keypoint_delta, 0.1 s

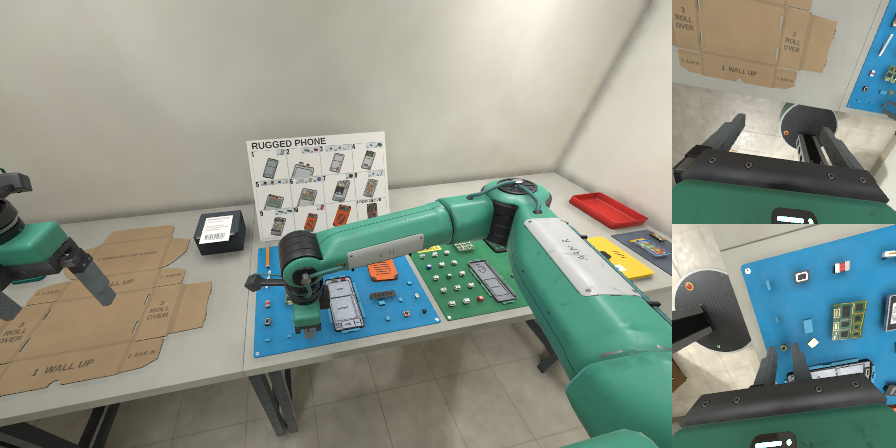R -57 525 305, 0 100 0, -16 0 99, 21. L -389 319 221, 0 100 0, 98 0 19, 110. Base. Camera 554, 0 62 78, 100 0 0

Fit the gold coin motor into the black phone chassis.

R500501500499501506501501493 L500500500500500500500500500 B500500500
